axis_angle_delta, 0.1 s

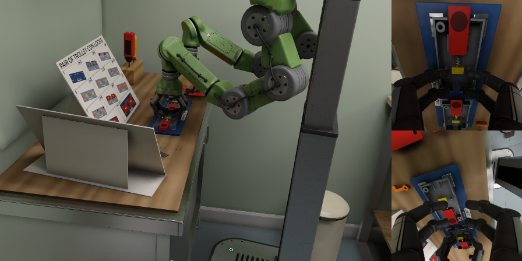R 397 -101 74, 3 17 -99, -99 11 -1, 28, tips 18 -22 130, 18 22 130, -18 22 130, -18 -22 130. L 408 47 34, 2 -11 -99, 99 16 1, 28, tips 18 22 131, 18 -22 131, -18 -20 130, -18 20 130. Base. Camera -38 1408 621, 22 -88 -41, -96 -27 6

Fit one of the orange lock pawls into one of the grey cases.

right position: 0.0 0.0 0.0; gripper: 2.8; thumb: 0.0 -0.1 0.0; index: 0.0 0.0 0.0; middle: 0.0 -0.1 0.0; ring: 0.0 0.0 0.0
left position: 0.0 0.0 0.1; gripper: 2.9; thumb: 0.0 0.0 0.0; index: 0.0 0.0 0.0; middle: 0.0 -0.1 0.1; ring: 0.0 0.1 0.1
base: 0.0 0.0 0.0
